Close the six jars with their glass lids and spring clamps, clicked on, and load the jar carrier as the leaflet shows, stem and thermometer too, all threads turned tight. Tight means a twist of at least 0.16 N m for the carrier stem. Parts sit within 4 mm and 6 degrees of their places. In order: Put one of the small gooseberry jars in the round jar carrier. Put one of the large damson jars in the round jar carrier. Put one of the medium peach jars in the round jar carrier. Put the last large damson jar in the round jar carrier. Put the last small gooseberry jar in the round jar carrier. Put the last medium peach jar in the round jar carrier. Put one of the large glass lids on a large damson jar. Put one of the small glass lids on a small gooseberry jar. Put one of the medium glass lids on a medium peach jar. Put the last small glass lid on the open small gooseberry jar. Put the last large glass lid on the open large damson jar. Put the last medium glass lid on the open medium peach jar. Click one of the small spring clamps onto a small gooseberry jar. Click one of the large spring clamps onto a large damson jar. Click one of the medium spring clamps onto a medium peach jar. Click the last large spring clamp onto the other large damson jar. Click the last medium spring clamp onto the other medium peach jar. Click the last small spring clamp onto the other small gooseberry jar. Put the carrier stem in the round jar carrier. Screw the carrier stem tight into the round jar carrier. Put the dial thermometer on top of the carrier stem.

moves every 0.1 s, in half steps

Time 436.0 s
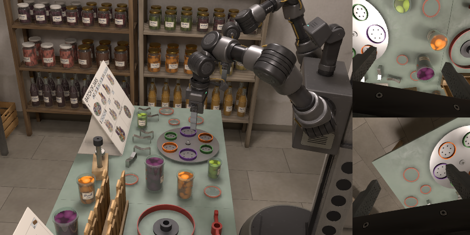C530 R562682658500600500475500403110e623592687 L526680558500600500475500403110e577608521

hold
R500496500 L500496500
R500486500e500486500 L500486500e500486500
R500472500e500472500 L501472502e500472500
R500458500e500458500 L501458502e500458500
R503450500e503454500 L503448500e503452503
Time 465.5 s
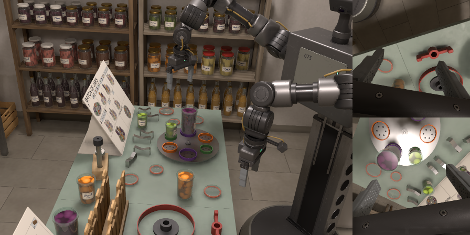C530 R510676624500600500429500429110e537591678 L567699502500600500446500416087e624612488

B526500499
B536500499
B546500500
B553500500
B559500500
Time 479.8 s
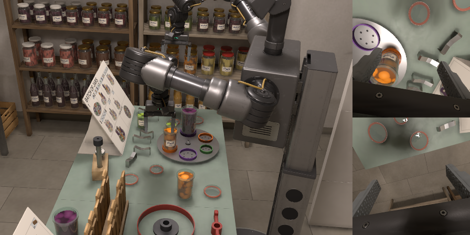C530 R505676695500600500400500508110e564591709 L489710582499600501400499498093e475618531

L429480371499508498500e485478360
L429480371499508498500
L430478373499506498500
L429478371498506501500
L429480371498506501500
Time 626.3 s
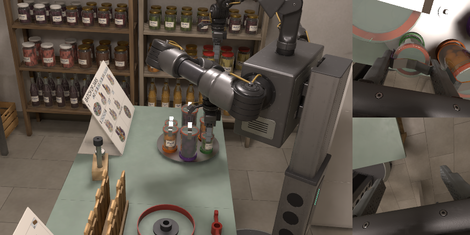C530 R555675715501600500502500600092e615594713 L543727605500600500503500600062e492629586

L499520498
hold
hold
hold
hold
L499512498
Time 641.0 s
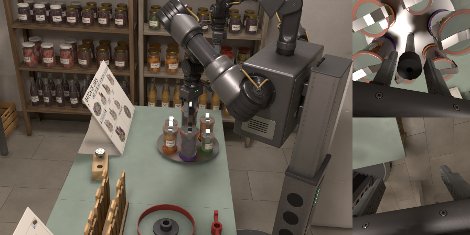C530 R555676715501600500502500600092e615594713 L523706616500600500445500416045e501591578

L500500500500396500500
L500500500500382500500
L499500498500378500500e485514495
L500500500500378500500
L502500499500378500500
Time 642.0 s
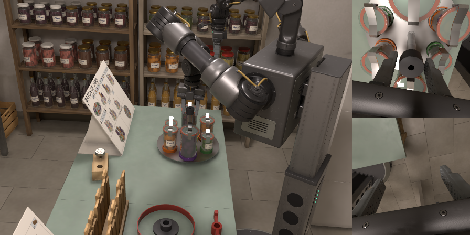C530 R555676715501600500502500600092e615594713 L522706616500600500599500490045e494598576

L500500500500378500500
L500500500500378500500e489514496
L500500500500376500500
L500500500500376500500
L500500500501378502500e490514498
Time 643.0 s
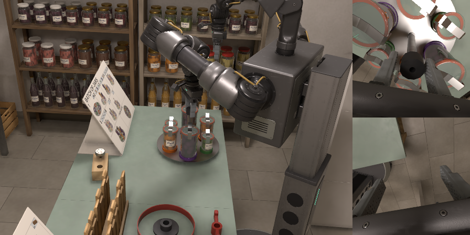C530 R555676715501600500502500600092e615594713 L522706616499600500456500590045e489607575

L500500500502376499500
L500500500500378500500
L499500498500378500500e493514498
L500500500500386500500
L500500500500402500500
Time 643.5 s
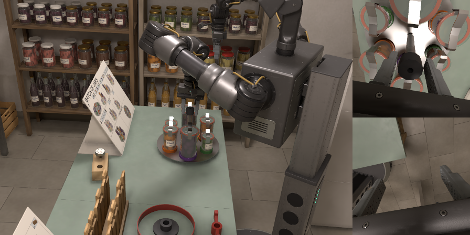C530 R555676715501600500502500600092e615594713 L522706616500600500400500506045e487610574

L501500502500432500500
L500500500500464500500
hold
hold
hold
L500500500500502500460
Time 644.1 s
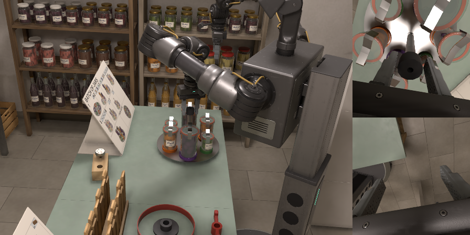C530 R555676715501600500502500600092e615594713 L522706616500600500403500475045e486612574

L500500500500502500460
L500500500500500500460
L500500500500500500460
hold
L499500498
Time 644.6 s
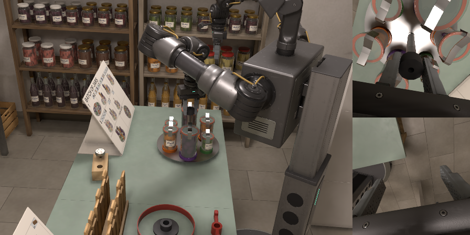C530 R555676715501600500502500600092e615594713 L523706617500600500403500476035e486612574

L499500498500516500500
L499500498500546500500e503490500
L499500498500578500500
L499500498500602500500
L499500498500616500500e508482501
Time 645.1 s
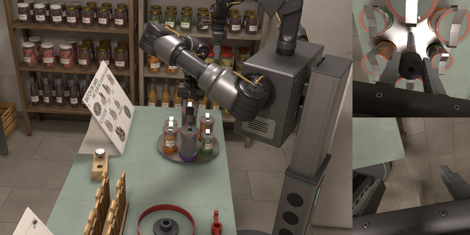C530 R555676715501600500502500600092e615594713 L522706617500600500405500532035e487610574

L499500498500622500500
L502500499500624500500
L502500499500622500500e510482502
L500500497500624500500
L502500496500624500500
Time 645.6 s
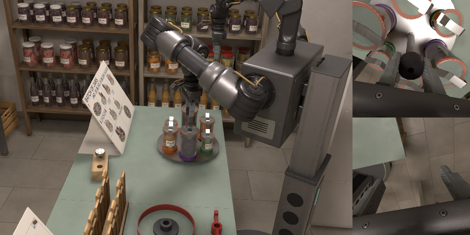C530 R555676715501600500502500600092e615594713 L522706617500600500482500598035e489606574

L502500496498624501500
L502500496498624501500e512480505
L502500496500624500500
L502500496500624500500
L500500494500624500500e513482502
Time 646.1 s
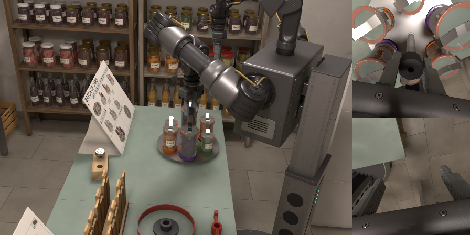C530 R555676715501600500502500600092e615594713 L522706617500600500578500563035e492602575

L500500494500624500500
L500500494500624500500
L499500493500624500500e514482504
L499500493500622500500
L499500493501624502500
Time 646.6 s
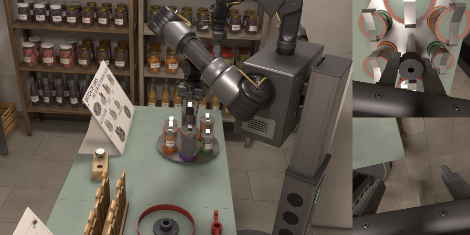C530 R555676715500600500502500600092e615594713 L523706617500600500593500463035e495598576

L499500493500622500500
L498500494498624501500e517482504
L498500494498624501500
L498500494500622503500
L496500495500622503500e518480506
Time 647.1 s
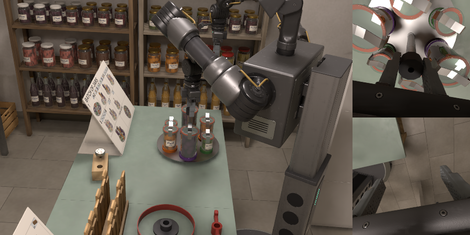C530 R555676715500600500502500600092e615594713 L523706617500600500512500401035e498594577

L496500495500624503500
L496500495500616503500
L496500495501598502500
L497500497500568500500e513488502
L497500497500534500500
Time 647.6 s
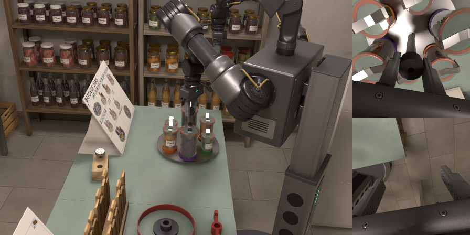C530 R555676715501600500502500600092e615594713 L523706617500600500436500423035e502591578

hold
hold
hold
L497500497500500500510
hold
hold
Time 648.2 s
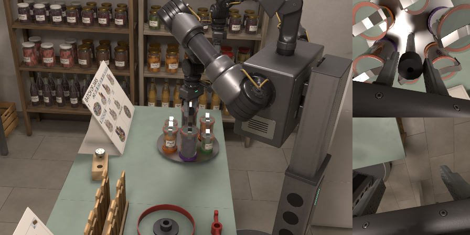C530 R555676715501600500502500600092e615594713 L523706616500600500434500425045e502590578

hold
L500500500500482500500
L500500500500452500500
L500498500500420500500
L500498500500396500500
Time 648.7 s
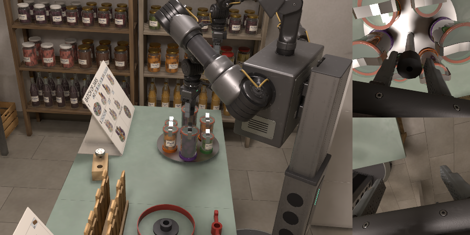C530 R555676715501600500502500600092e615594713 L522706616500600500468500405045e501592578

L500500500500384500500e487512498
L500502500500378500500
L501500502501378502500
L500500500500376500500
L500500500500378500500e488514495
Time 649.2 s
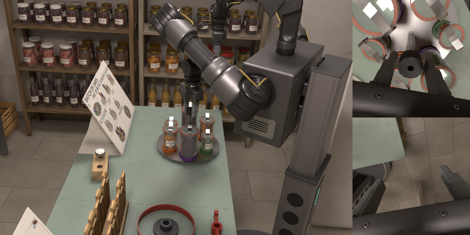C530 R555676715501600500502500600092e615594713 L522706617500600500566500425045e497596577

L499500498500378500500
L500500500500378500500
L500500500500376500500e486514496
L500500500501378502500
L500500500501378502500
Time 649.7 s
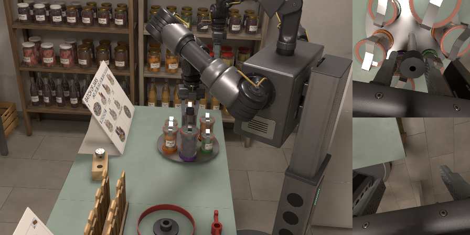C530 R555676715501600500502500600092e615594713 L522706617500600500598500521045e494599576

L502500499500378500500e490514498
L500500500500376500500
L500500500500378500500
L500500500502376499500
L497500500500378500500e489514496
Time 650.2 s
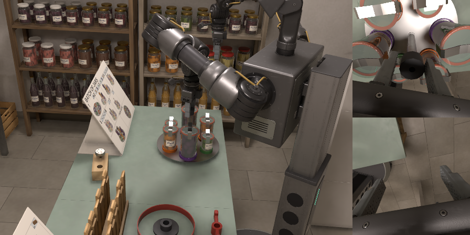C530 R555676715501600500502500600092e615594713 L522706617500600500528500596045e490604575

L499500498500378500500
L500500500500376500500
L501500502500376500500e493512498
L500500500500376500500
L500498500500378500500
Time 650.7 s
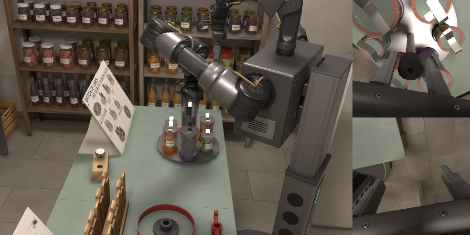C530 R555676715501600500502500600092e615594713 L522706617500600500430500571045e489607574

L500500500500378500500
L500500500500378500500e492518499
L500500500500386500500
L500500500500402500500
L500500500500430500500e496506498
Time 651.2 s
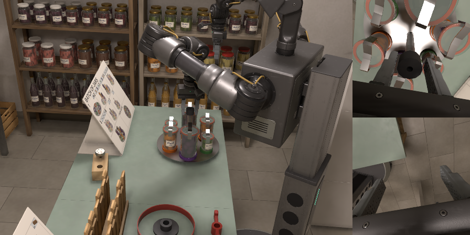C530 R555676715501600500502500600092e615594713 L522706617500600500401500485045e486612574

L500500500500466500500
L500500497500490500500
L502500499
hold
L500500500500500500460
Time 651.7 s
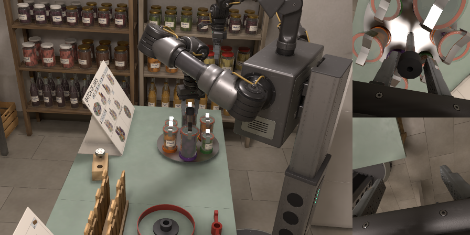C530 R555676715501600500502500600092e615594713 L522706617500600500403500476045e486612574

L500500500500500500460
L500500500500500500460
hold
L496500498501506502500
L496500498500530500500
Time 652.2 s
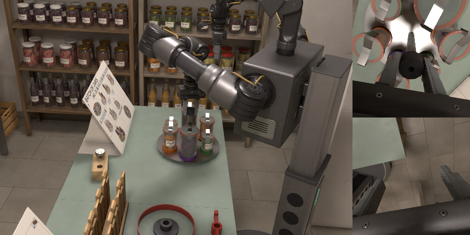C530 R555676715501600500502500600092e615594713 L523706617500600500402500479035e486612574

L496500498500562500500
L496500498500592500500e504486499
L496500498500612500500
L496500498500622500500
L496500498500624500500e510480502
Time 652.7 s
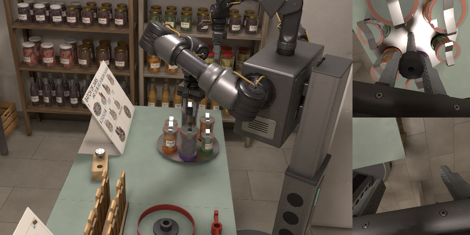C530 R555676715500600500502500600092e615594713 L522706617500600500420500560035e487610574

L496500498501624502500
L496500498501624502500
L496500498500624503500
L496500498500624503500e514480504
L497500497501624502500
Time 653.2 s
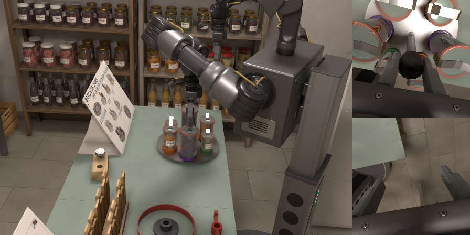C530 R555676715501600500502500600092e615594713 L522706617500600500514500599035e490605575

L497500497501624502500
L497500497501624502500e514480504
L497500497501624502500
L497500497501624502500
L497500497501624502500e513482502
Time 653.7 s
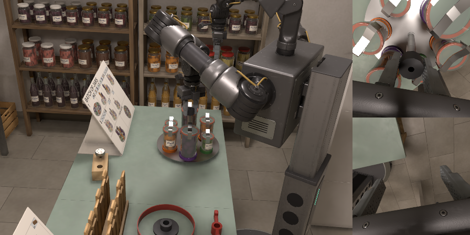C530 R555676715501600500502500600092e615594713 L522706617500600500593500536035e493601576

L497500497500624500500
L497500497500624500500
L497500497500624500500e514482504
L496500498500624500500
L496500498501624502500
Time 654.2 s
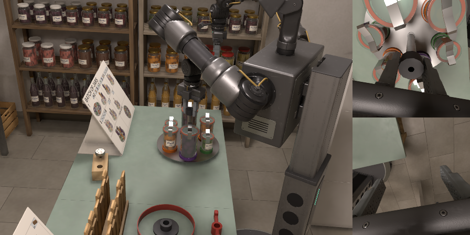C530 R555676715500600500502500600092e615594713 L523706617500600500577500436035e496597577

L496500498501624502500
L496500498501624502500e520480504
L496500498501624502500
L496500498500626503500
L496500498500624503500
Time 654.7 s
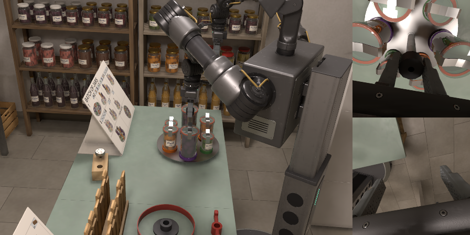C530 R555676715500600500502500600092e615594713 L523707617500600500482500402035e500593578

L496500498501608502500
L496500498501586502500e515486505
L496500498501552502500
L496500498501522502500
hold
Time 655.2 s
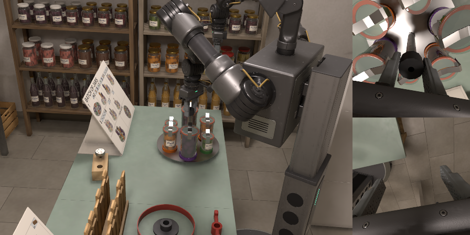C530 R555676715500600500502500600092e615594713 L523707617500600500436500423035e502591579

hold
L496500498500500500510
hold
hold
hold
L500500500501494502500
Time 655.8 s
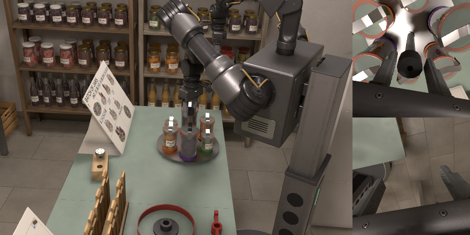C530 R555676715501600500502500600092e615594713 L522707617500600500436500423045e502591578

L502498499501470502500
L502498499500438500500
L500500500500408500500
L498502501500390500500e486514496
L500502500500382500500
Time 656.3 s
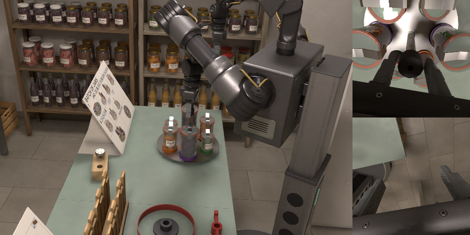C530 R555676715501600500502500600092e615594713 L522707617500600500488500401045e500593578

L500500500500378500500
L500498500502376499500e485514495
L500500500502376499500
L500500500500376500500
L502500499500378500500
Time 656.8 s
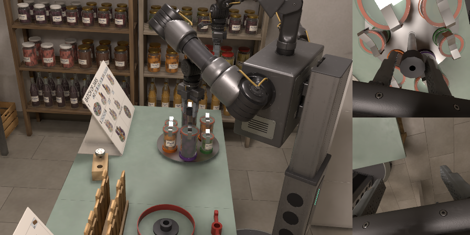C530 R555675715501600500502500600092e615594713 L522707617500600500581500441045e496597576

L500500500500378500500e489514496
L500500500500378500500
L502500499500376500500
L502500499500376500500e489514496
L499500498500378500500
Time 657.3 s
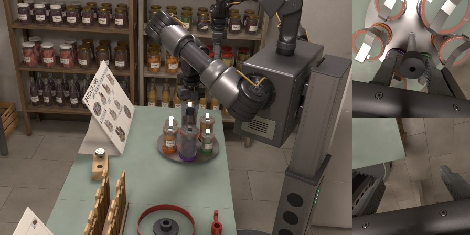C530 R555676715501600500502500600092e615594713 L522706617500600500591500542045e493601575

L500500500500378500500
L500500500500378500500
L500500500500376500500e492514499
L500500500500376500500
L500500500500378500500
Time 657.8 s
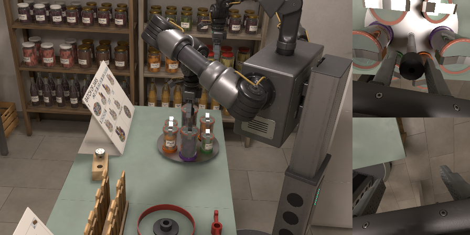C530 R555675715501600500502500600092e615594713 L522707617500600500507500600045e490605575

L500500500500378500500
L500500500500378500500e494514500
L499500498500378500500
L500500500500378500500
L500500500500378500500e493512498
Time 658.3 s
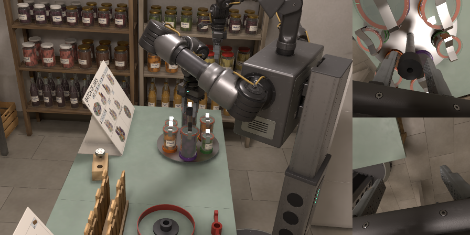C530 R555676715501600500502500600092e615594713 L522707617500600500416500555045e487610574

L500500500500380500500
L500500500500392500500
L500500500500414500500
L500500500500448500500
hold
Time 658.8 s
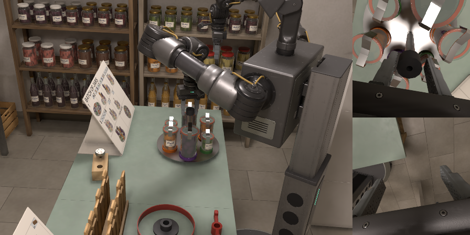C530 R555676715501600500502500600092e615594713 L522707617500600500403500477045e486613574

hold
hold
L502500499500500500460
L502500499500500500460
L500500500500500500460
L496498498500500500465
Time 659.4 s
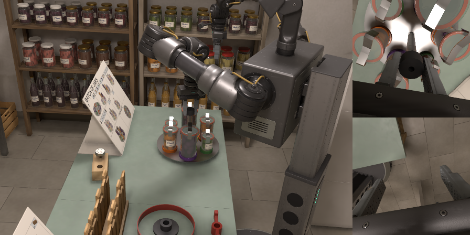C530 R555676715500600500502500600092e615594713 L523707617500600500403500476035e486613574

hold
hold
L496498498500518500500
L496500498500546500500
L496500498500578500500e506484500
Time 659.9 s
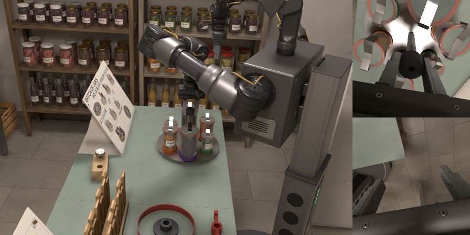C530 R555676715500600500502500600092e615594713 L522707617500600500400500496035e486613574

L496500498500604500500
L496500498500618500500
L496500498500622500500
L496500498500622503500e510480502
L496500498500624503500
